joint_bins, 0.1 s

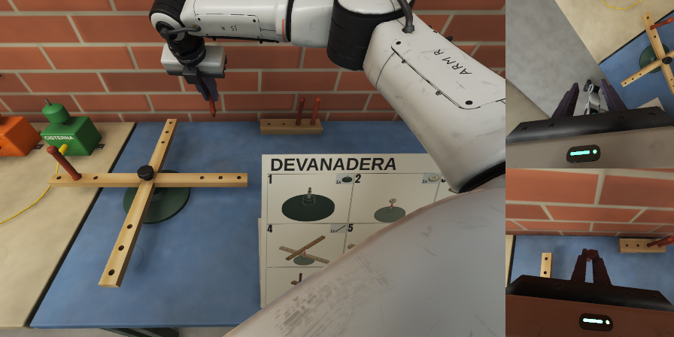R joints 100 20 -104 61 -106 81 -99, 688 -236 170, 39 -31 -87, -62 -78 0, 13. L joints 131 62 -96 101 -64 115 -103, 380 330 345, 0 0 -100, 53 -85 0, 54. Torso joints 376. Base. Head -31 48. Camera 138 -41 503, 57 -34 -74, -52 -86 0

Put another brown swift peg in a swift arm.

127 115 130 114 130 127 121 0 128 128 128 128 128 128 128 108 128 128 128 128 128 128
